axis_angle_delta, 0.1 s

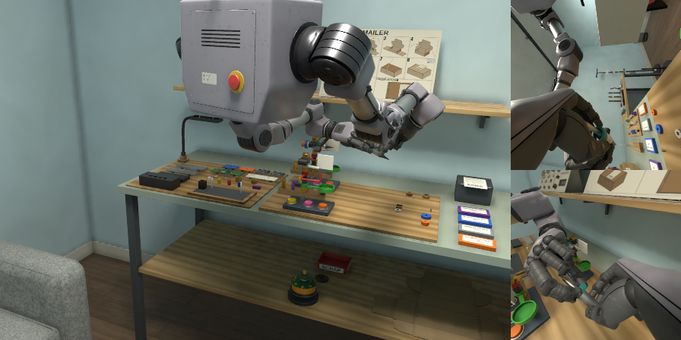R 615 -40 985, -44 27 -86, 65 75 -10, 11, tips 15 33 125, 22 61 125, 5 57 125, -12 43 56, -28 40 51. L 591 -8 996, 50 -75 -43, 63 66 -41, 18, tips 15 -27 124, 22 -61 125, 5 -60 125, -12 -43 56, -28 -40 51. Base. Camera -745 -732 1377, 69 65 -30, 69 -72 2

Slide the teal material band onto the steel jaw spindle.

right position: 0.0 0.1 0.0; rotation: 0.90 0.24 0.37 0.1; gripper: 0.0; thumb: 0.4 3.1 -1.3; index: -0.1 -1.7 -0.6; middle: 0.0 -1.2 -0.6; ring: 0.0 0.0 0.0; little: 0.0 0.0 0.0
left position: 0.0 0.0 -0.2; rotation: 0.60 -0.29 0.75 0.1; gripper: 0.3; thumb: 0.1 -2.0 -0.6; index: 0.0 0.7 -0.3; middle: 0.0 1.2 -0.5; ring: 0.0 0.0 0.0; little: 0.0 0.0 0.0
base: 0.0 0.0 0.0
